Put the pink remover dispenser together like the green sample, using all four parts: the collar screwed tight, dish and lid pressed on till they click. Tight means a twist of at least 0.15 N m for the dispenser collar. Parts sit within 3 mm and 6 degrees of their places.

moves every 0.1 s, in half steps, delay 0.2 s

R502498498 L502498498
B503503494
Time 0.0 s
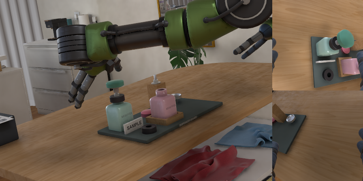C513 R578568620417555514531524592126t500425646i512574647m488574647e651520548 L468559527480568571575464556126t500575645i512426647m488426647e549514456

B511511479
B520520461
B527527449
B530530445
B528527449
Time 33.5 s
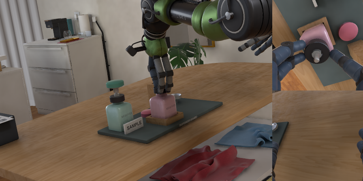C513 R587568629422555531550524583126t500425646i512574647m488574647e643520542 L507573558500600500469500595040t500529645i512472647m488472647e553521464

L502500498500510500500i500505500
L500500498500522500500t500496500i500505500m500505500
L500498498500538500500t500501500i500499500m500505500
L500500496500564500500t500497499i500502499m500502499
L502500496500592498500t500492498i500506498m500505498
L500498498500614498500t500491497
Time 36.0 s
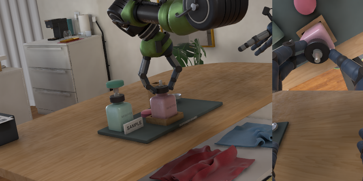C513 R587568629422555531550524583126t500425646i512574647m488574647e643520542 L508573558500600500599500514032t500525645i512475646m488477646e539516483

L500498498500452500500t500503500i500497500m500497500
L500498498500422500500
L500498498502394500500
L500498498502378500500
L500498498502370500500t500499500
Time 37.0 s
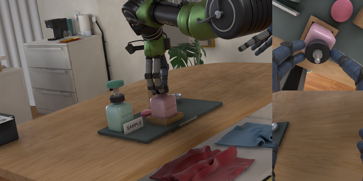C513 R588568629422555531550524583126t500425646i512574647m488574647e643520542 L508573558501600498528502596039t500529645i512472647m488472646e549520469

hold
hold
L500498498
hold
hold
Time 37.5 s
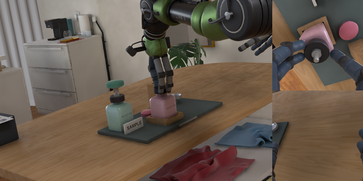C513 R587568629422555531550524583126t500425646i512574647m488574647e643520542 L508573558501600500470500595040t500530645i512472647m488472646e552521465

L502498498500504500500t500496500i500505500m500505500
L502500498500514500500
L500500498500530500500i500505500
L500500498500550500500t500501500i500499500m500505500
L500500496500578500500t500498500i500502499m500501500
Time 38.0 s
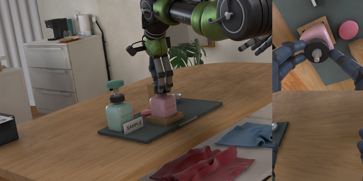C513 R587568629422555531550524583126t500425646i512574647m488574647e643520542 L508573558500600500474500597035t500527645i512474647m488475646e552521465

L500500498500604500500t500494499i500505499m500503499
L500500498502622500500t500489497i500509498m500505498
L500498500502630498500t500489497m500507498
L502498498502632498500t500489497i500509498m500507498
L500498498502632498500
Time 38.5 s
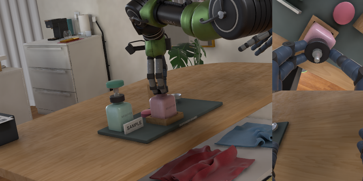C513 R587568629422555531550524583126t500425646i512574647m488574647e643520542 L508573558499600499536501593032t500526645i512475647m488477646e549520469

L502498498500632498500
L502498498500626498500
L502498498498590498500
L502498498498550498500
hold
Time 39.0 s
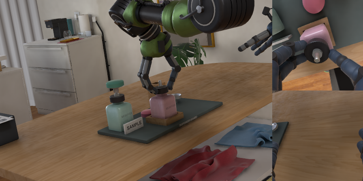C513 R587568629422555531550524583126t500425646i512574647m488574647e643520542 L508573558499600501598501522032t500525645i512475647m488477646e540517482

hold
hold
hold
L500498498500498498500t500495499i500505499m500504499
L500498498500492498500t500499500i500501500m500501500
L500498498500474500500t500501500i500498500m500498500
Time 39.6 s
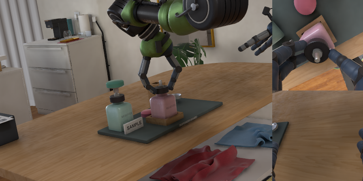C513 R587568628422555531550524583126t500425646i512574647m488574647e643520542 L508573558500600500599500514032t500525645i512475647m488477646e539516484

L502498498500452500500t500503500i500497500m500497500
L500498498500420500500
L500498498500394500500
L500498498502376500500t500500499
L500498498502370500500t500499500m500499500
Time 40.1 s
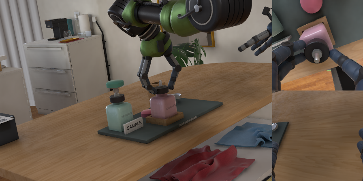C513 R587568629422555531550524583126t500425646i512574647m488574647e643520542 L508573558500600499590500544038t500528645i512472647m488474646e542518478

L500498498502368500500t500501500m500498500
L500498500502368502500
L500498500502368502500
L500498500504374502500
L500498502504410502500
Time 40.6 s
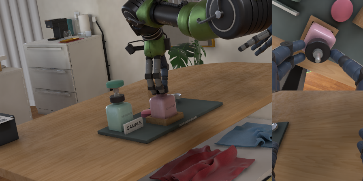C513 R588568629422555531550524583126t500425646i512574647m488574647e643520542 L508573558501600498518501598040t500529645i512472647m488472646e550520467

L500498500504450502500
hold
hold
hold
hold
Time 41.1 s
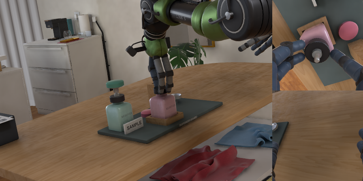C513 R587568629422555531550524583126t500425646i512574647m488574647e643520542 L507573558500600500469500595041t500530645i512472647m488472646e553521464

L502500498500506500500t500496500i500505500m500504500
L502500498500514500500
L500500498500530500500i500505500m500504500
L500498498500550500500t500501500i500500499m500504500
L500500498500580500500m500504500
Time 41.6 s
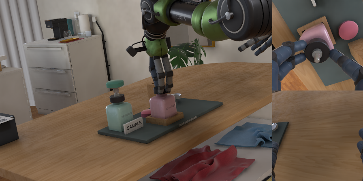C513 R587568629422555531550524583126t500425646i512574647m488574647e643520542 L508573558500600500476500597035t500527645i512474647m488475646e552521465

L502500498500604500500t500498500i500503499m500501500
L500498498500622500500t500492498i500506499m500502499
L500498498500630498500t500488497i500509498m500505498
L500498500500632498500i500509498m500506498
L500498500502632498500m500507498
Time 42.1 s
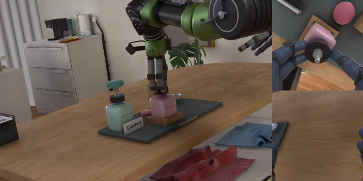C513 R588568629422555531550524583126t500425646i512574647m488574647e643520542 L508574558499600499536501593033t500527645i512475646m488477646e549520468

L502498498500632498500
L502498498500626496500
L502496498500590496500
L502496498498550498500
hold
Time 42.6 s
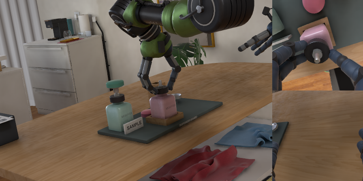C513 R587568629422555531550524583126t500425646i512574647m488574647e643520542 L508574558500600501598500522032t500526645i512475646m488477646e540516482

L502498496498506500500
hold
hold
L500498498500496500500t500492498m500506499
L500498498500492500500t500496499i500504499m500503499
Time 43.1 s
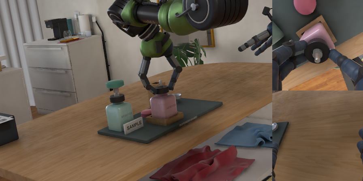C513 R587568629422555531550524583126t500425646i512574647m488574647e643520542 L508574558500600500599500514032t500526645i512475646m488477646e539516484

L500498498500474500500t500501500i500499500m500499500
L500498500500452500500t500502500i500498500m500498500
L500498498502420500500t500502500i500497500m500498500
L500498498502394500500i500498500
L500498498502378500500t500501500
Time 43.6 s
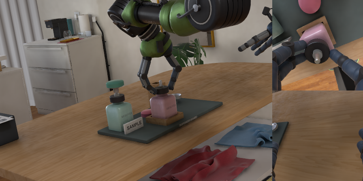C513 R587568629422555531550524583126t500425646i512574647m488574647e643520542 L508574558500600499595501531036t500528645i512474646m488475646e540517482

L500498498502370500500
L500498500502368500500
L500498500502366500500m500498500
L500498500502366500500t500499500
L500498500504374502500t500499500
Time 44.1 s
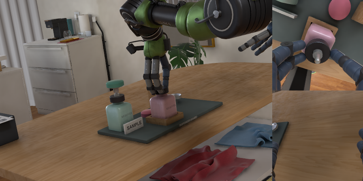C513 R587568629422555531550524583126t500425646i512574647m488574647e643520542 L508573558500600499537501593038t500529645i512472646m488474646e547520471

L500498500504410502500t500500501i500499500m500499500
hold
Lt500501500
Lm500499500
hold
